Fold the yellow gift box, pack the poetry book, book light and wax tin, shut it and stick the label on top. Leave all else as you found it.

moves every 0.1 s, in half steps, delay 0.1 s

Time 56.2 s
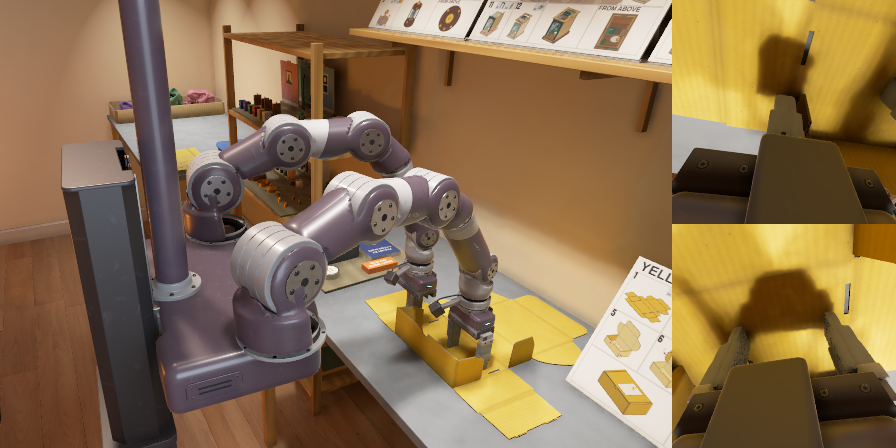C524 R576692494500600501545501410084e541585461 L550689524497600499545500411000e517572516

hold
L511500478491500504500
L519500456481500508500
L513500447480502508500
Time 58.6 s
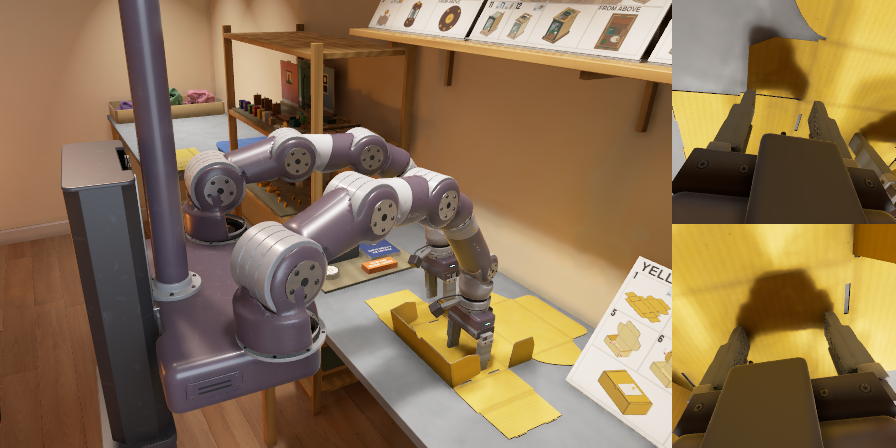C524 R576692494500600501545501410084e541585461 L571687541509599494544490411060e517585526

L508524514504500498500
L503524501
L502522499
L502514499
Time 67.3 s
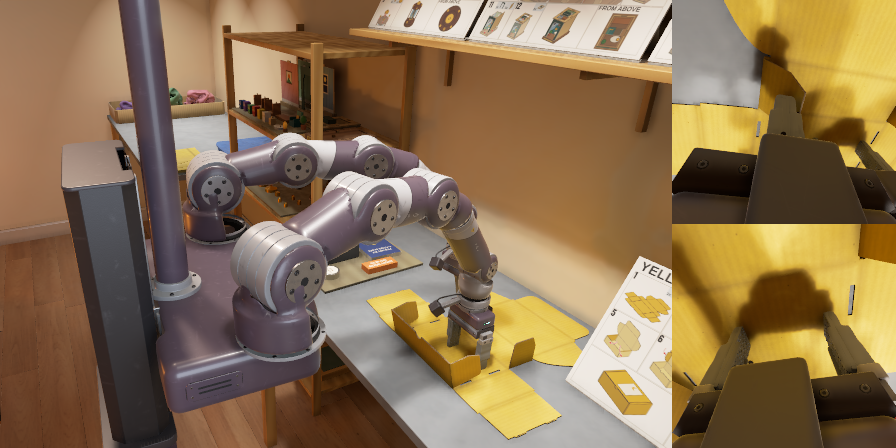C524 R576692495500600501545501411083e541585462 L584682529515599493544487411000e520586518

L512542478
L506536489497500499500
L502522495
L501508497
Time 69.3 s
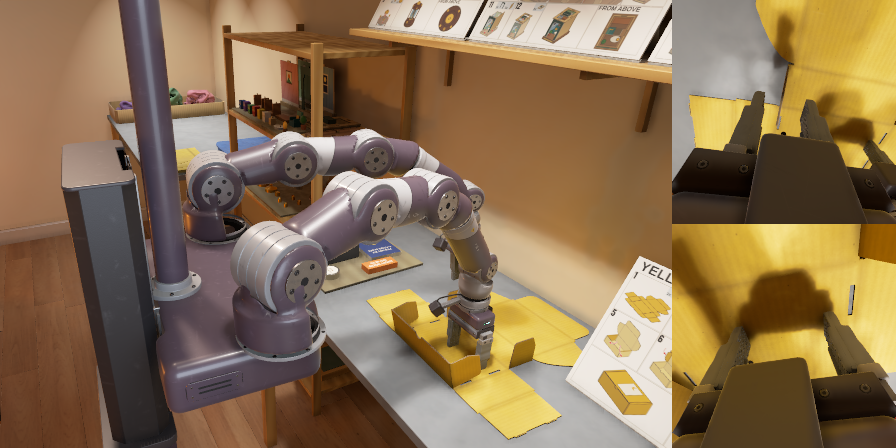C524 R576692495500600501545501411083e541585462 L583672538508600504544500410042e520582519

L510554503499500498500
L510548503501500497500
L506530500501500497500
hold
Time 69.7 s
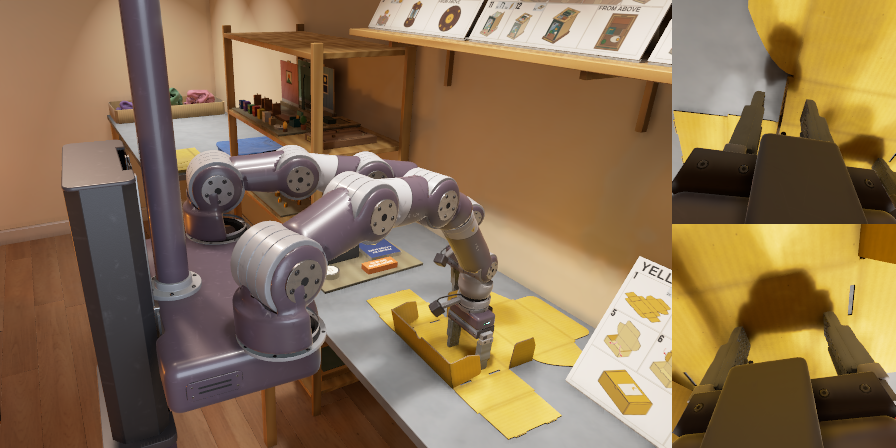C524 R576692495500600501545501411083e541585462 L585683539509600504544500410042e520595519

L502500499
L500500500500500500460
L500500500500500500460
L502500499500500500472
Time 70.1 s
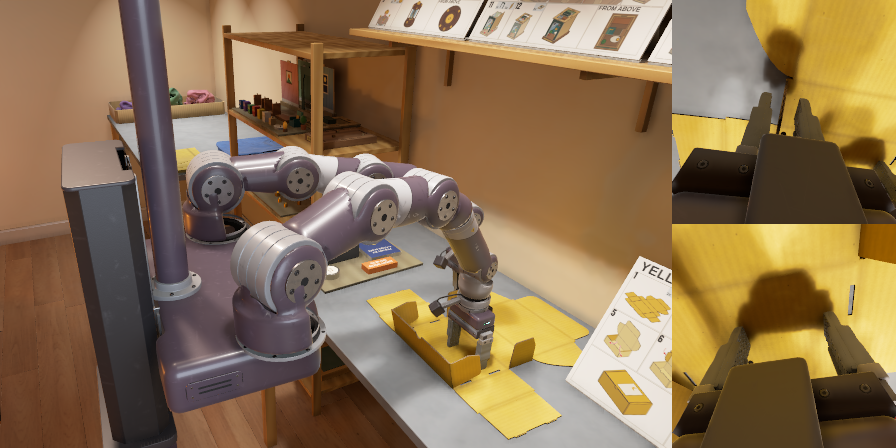C524 R576692495500600501545501411083e541585462 L585683539509599504544500410013e520596519

hold
L501498497
L493490494499500503500
L485482489498500505500
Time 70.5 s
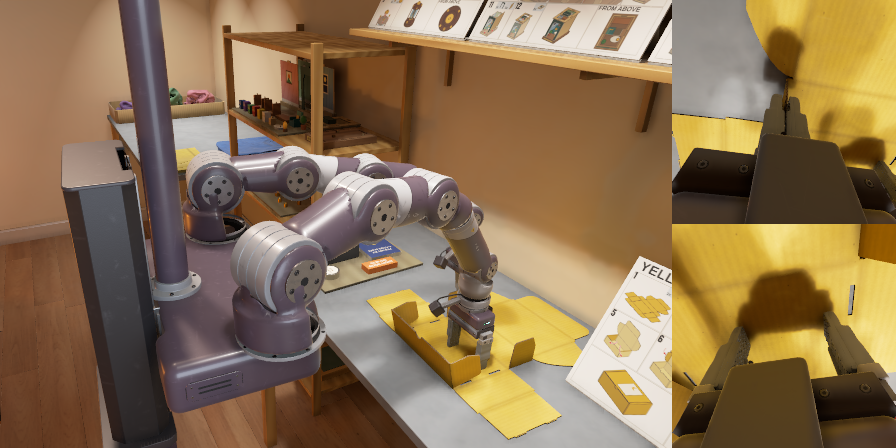C524 R576692495500600501545501411083e541585462 L585683539509599504544500410006e520596519

L474476485499500507500
L464470480499500507500
L455472475
L450478473
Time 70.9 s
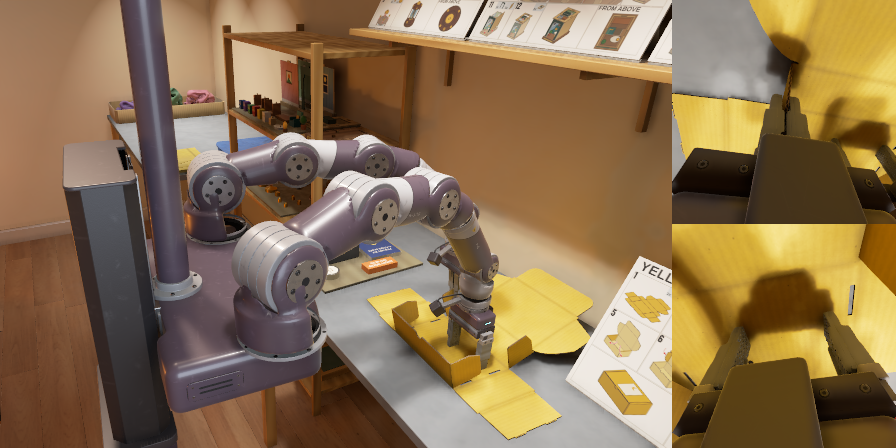C524 R576692495499600502545502411083e541584461 L578680535507600503544500410007e520585518

L444490473
L447500472
R500524494 L453512474
L454522473
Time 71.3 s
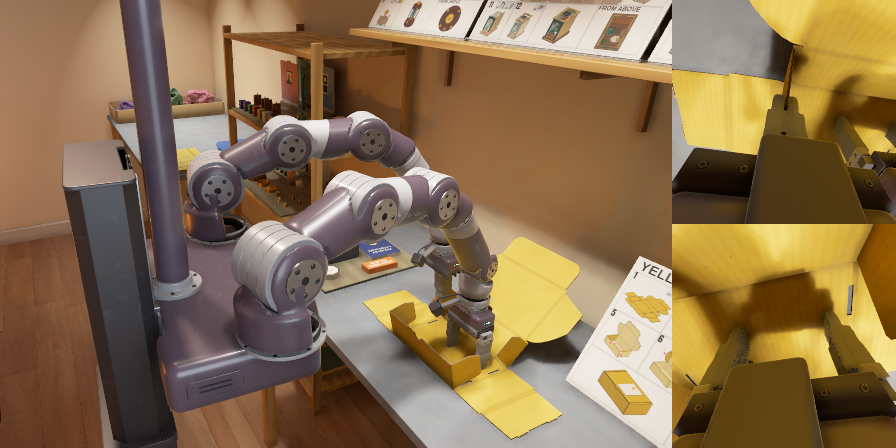C524 R575692495499600501546501411084e541585462 L568678531508600504545500411003e517572516

L461534479
L472544484498504505500
L478544489
hold
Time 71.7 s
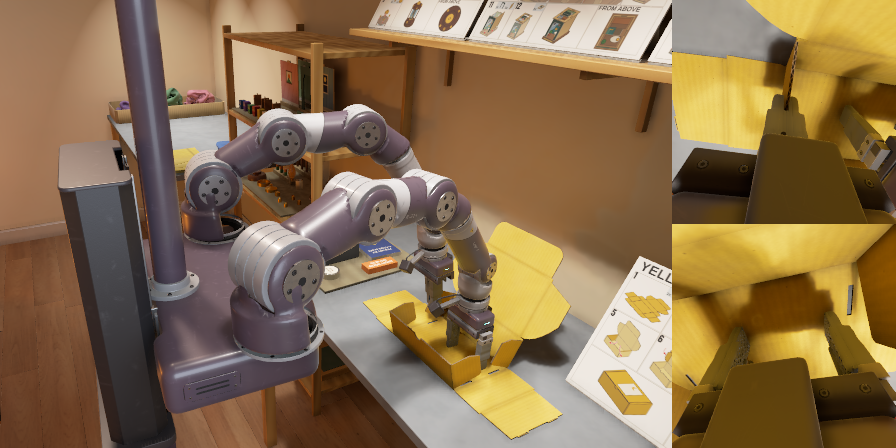C524 R575692495500600501546501411084e541585462 L563680528512599505545499411003e516569515

hold
hold
hold
hold
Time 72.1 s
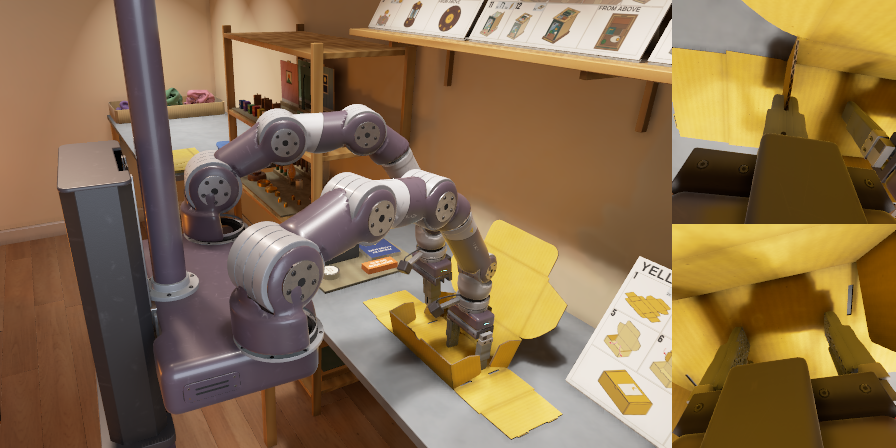C524 R575692495500600501546501411084e541586462 L562680528510599504544499410003e516569515

hold
hold
L497536499
L497532499502500504500
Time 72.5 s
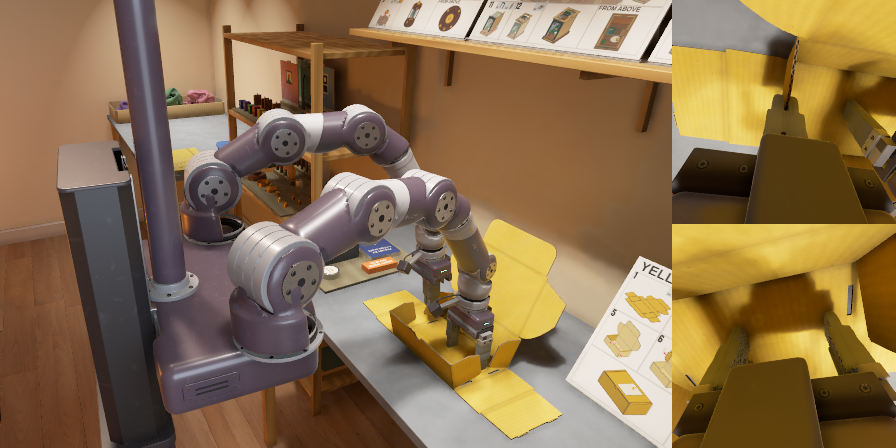C524 R575692495501600501546501411084e541586462 L562680528510599504544499410003e516569515

L495526498506500493500
L492522497508502488500
L493522499510502487500
R499508492497502499460 L492524497511500491500
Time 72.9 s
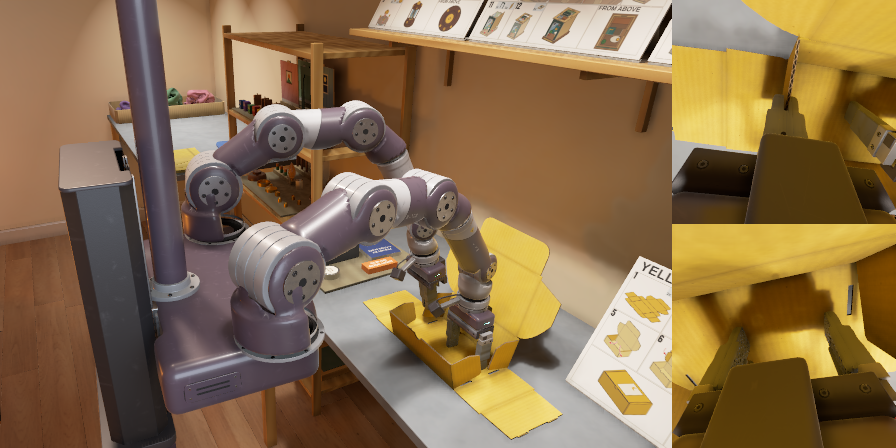C524 R575692495500600501545501411084e541585462 L561681527519598510544500410003e514567513

R494480490497502499460 L494526496513498495500e494518481
R492450490500502500460 L494526496513498495500
R491432493499500498460 L486528493511500491500
R486434486499500498460 L482526494510502494500
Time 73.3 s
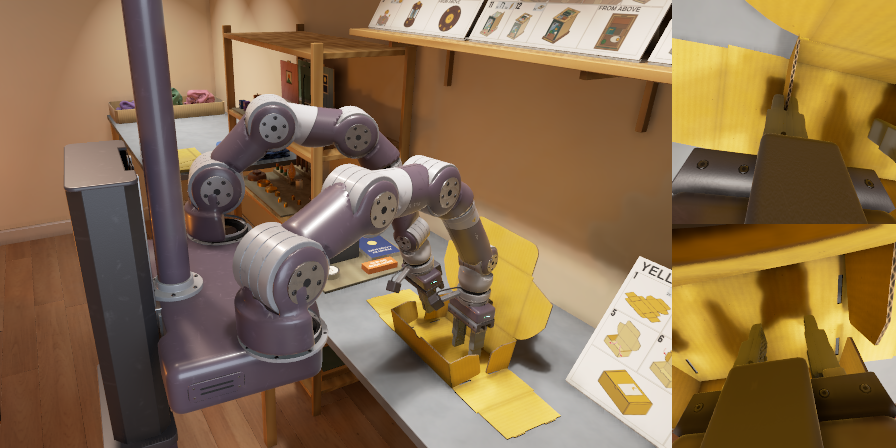C524 R575686494500600501545501410027e540579461 L561683527530594518546502411003e510568510

R483440479500500500488 L483522496
R483446470
R485448467
R489462446 L488516498503500507500
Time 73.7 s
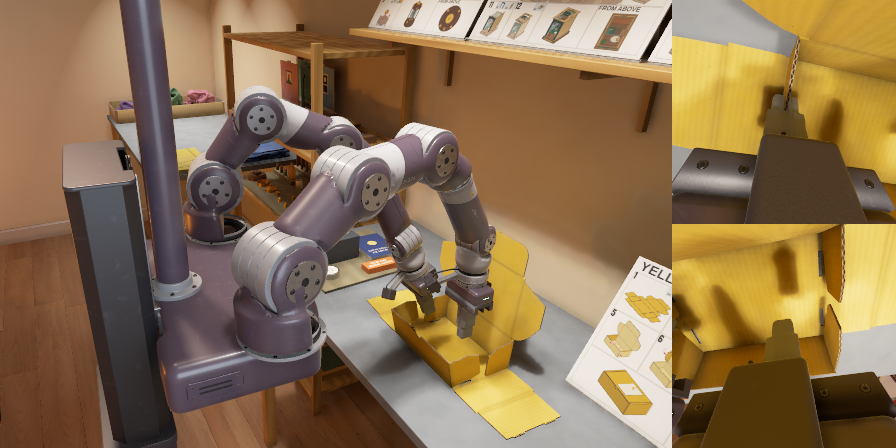C524 R571673489501600501545500411000e538564458 L560684526534592521546503411003e503573507

R498484406498496501500
R503508406
R502526452
R505530491
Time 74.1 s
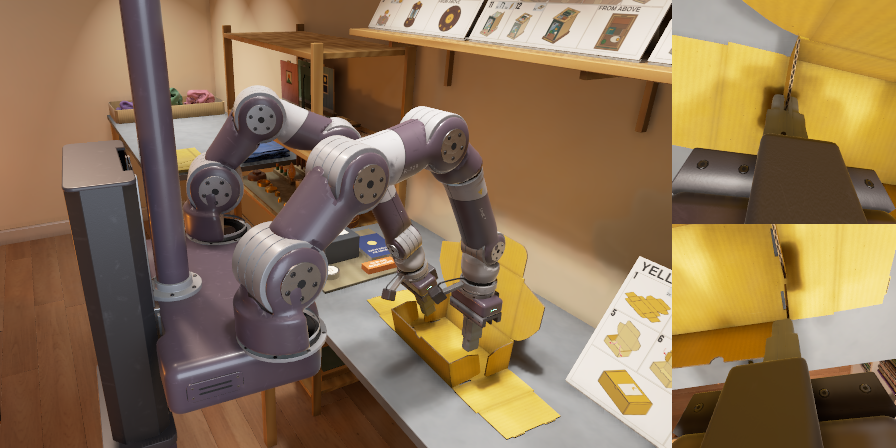C524 R571671472501600501546500411000e538556449 L560685526535591521546503411003e503574507

R509522505
R511518506
R513522505
R513522505
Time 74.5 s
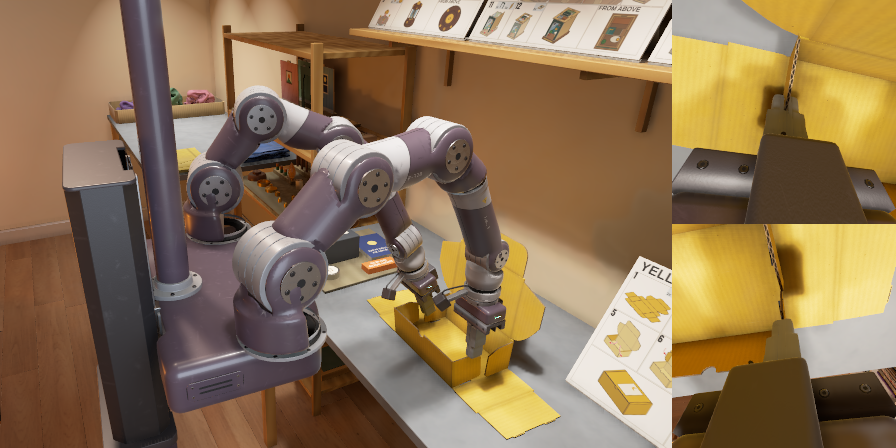C524 R573675473500600500546500411000e541560449 L560684526534592521546503411003e503573507

hold
R503502501
R499470498
R518454482502500499540
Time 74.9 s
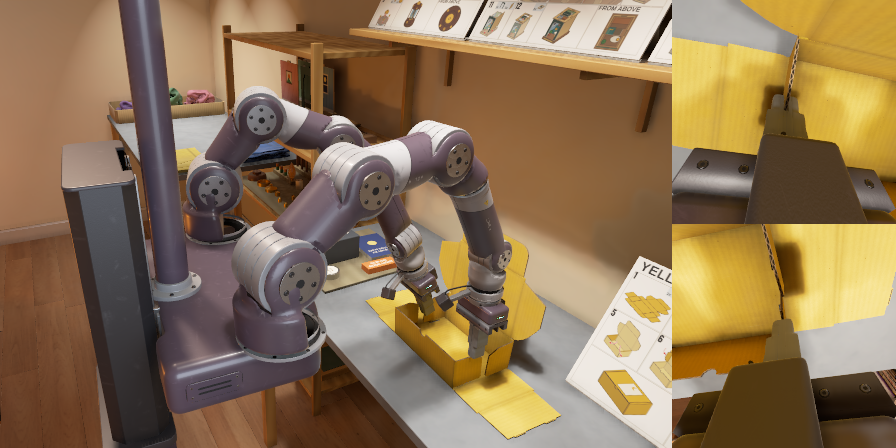C524 R574675474500600500546500411000e541562450 L560684526534592521546503411003e503573507

R551466451505500502540
R564496435506500504540
R555524439506500504521
R541538447505500502500
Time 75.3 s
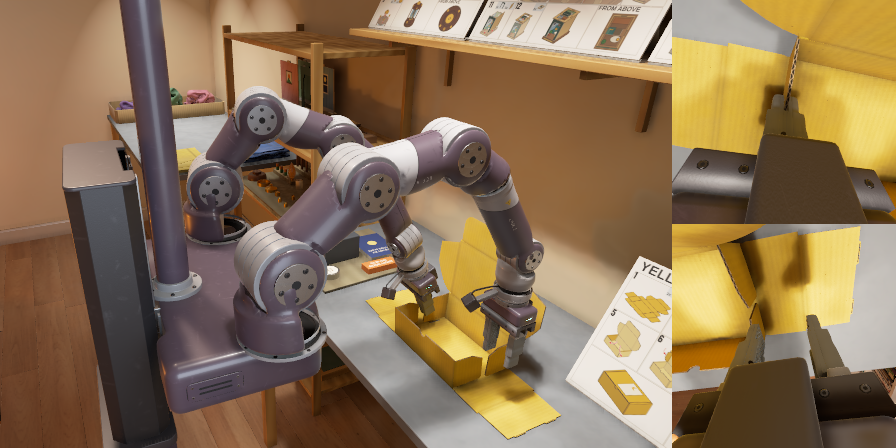C524 R585670464498600504546504412059e545559442 L560684526533592521546503411003e504573507

R536542451505500502500
R532542457
R524544464503500497500
R519544473502500495500
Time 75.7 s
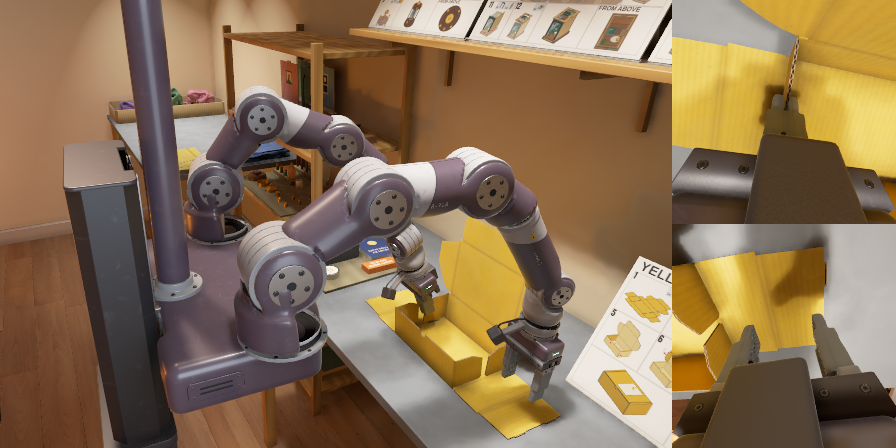C524 R593680454496600507546508412060e552568434 L560684526533592521546503411003e503573507

R518542475501500493500
R513538479
R504530490
R501526497
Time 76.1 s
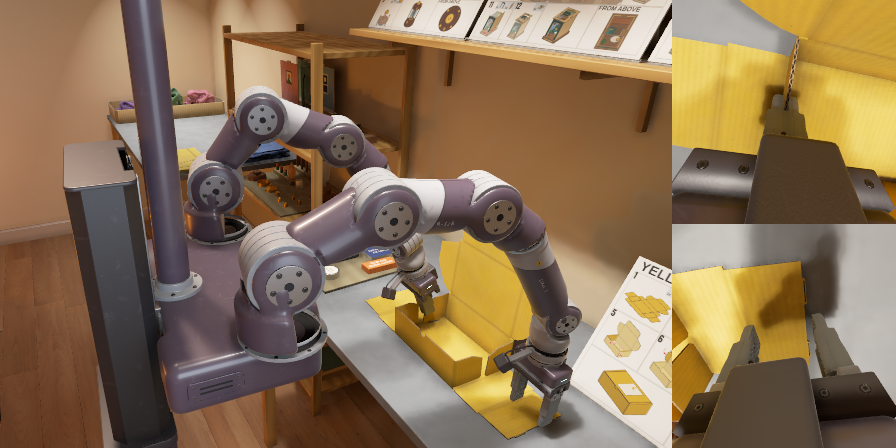C524 R596689449499600508547508412060e556576431 L560684526533592521546503411003e503573507

R498524501
R498518501
hold
hold
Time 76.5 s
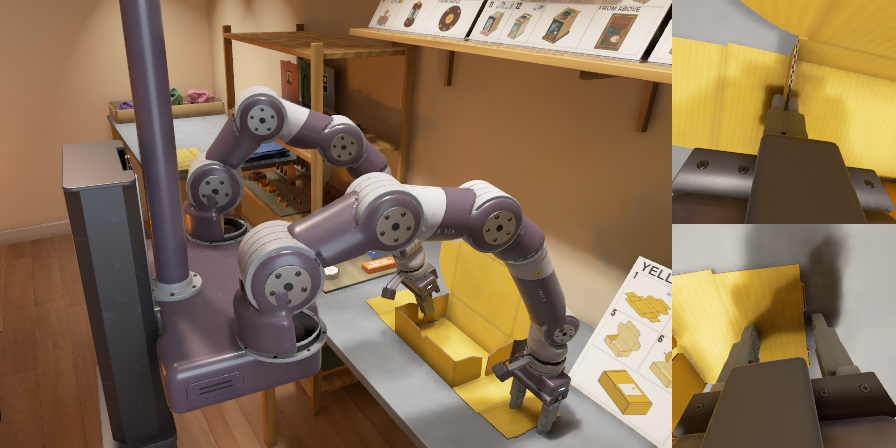C524 R596692449500600508546507412059e556580431 L560684526533592521546503411003e504573507

R499502503502504499500 L493516499504500505500
R495498504503506501500 L493514499507500506500
R491498510503504501500
R490498517 L493514499504500505500
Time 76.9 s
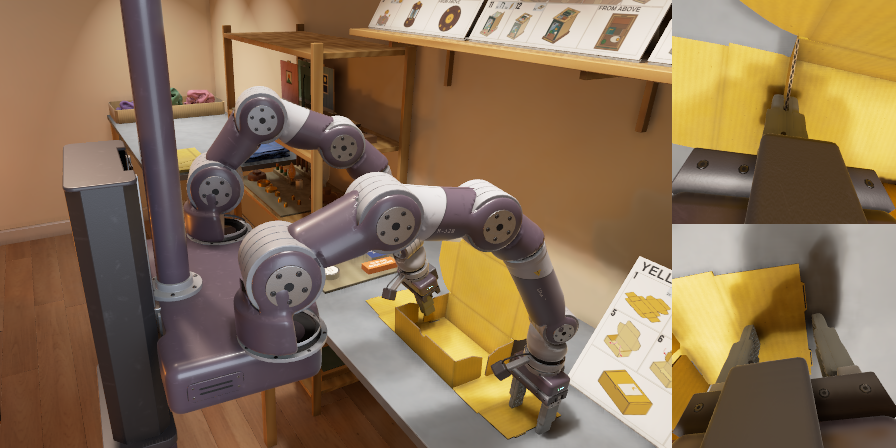C524 R596692449500600508544508411060e556580431 L560684526533592522547505412003e504573507

R490498519
R492498516
hold
R493498509
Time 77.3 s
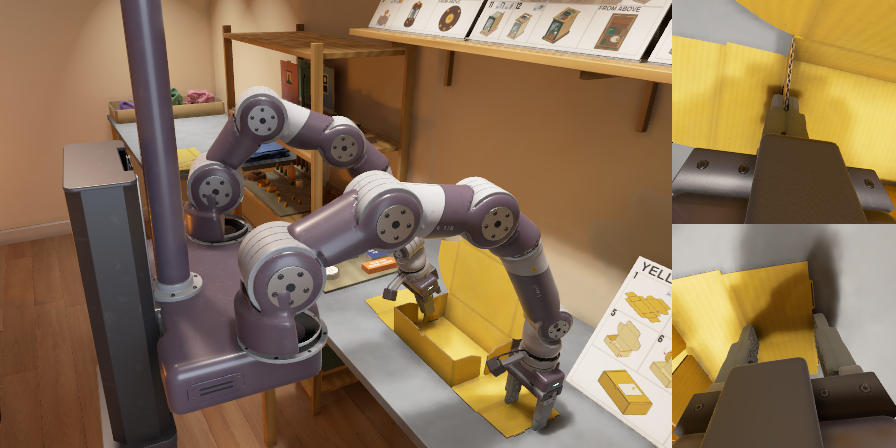C524 R595692452500600508544507410062e555579433 L560684526532592523548505412004e504573506

hold
hold
R495496509
R494492511
R494488511
